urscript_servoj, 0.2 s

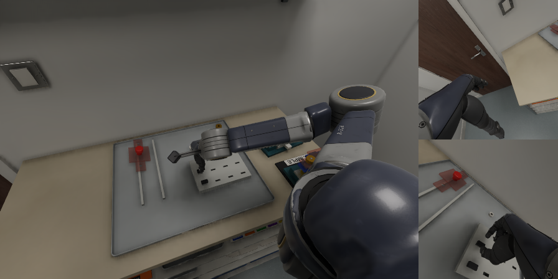R joints 63 90 -109 116 42 -64 84, 467 -258 73, 0 0 -100, 96 -26 0, 11, tips 15 28 124, 15 65 125, 6 43 74, -10 40 66, -21 39 59. L joints 94 89 -44 98 93 -99 4, 368 451 346, 0 0 -100, -100 0 0, 96, tips 15 12 123, 21 -106 124, 4 -106 125, -13 -107 122, -28 -104 102. Torso joints 601. Base. Head -34 44. Camera 100 -46 606, 59 -41 -70, -57 -83 0
servoj([1.1024, 1.5686, -1.9081, 2.0214, 0.7380, -1.1164, 1.4700]) # right
rq_move(225) # right
set_thumb([0.015, 0.028, 0.124]) # right
set_index([0.015, 0.065, 0.125]) # right
set_middle([0.006, 0.043, 0.074]) # right
set_ring([-0.010, 0.040, 0.066]) # right
set_little([-0.021, 0.039, 0.059]) # right
servoj([1.6405, 1.5484, -0.7636, 1.7084, 1.6184, -1.7297, 0.0746]) # left
rq_move(0) # left
set_thumb([0.015, 0.012, 0.123]) # left
set_index([0.021, -0.106, 0.124]) # left
set_middle([0.004, -0.106, 0.125]) # left
set_ring([-0.013, -0.107, 0.122]) # left
set_little([-0.028, -0.104, 0.102]) # left
set_torso([0.601])
set_base([0.000, 0.000, 0.0000])
set_head([-0.6005, 0.7678])

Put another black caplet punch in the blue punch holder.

servoj([1.1050, 1.5695, -1.9075, 2.0213, 0.7398, -1.1142, 1.4670]) # right
rq_move(227) # right
set_base([0.000, 0.000, -0.0001])
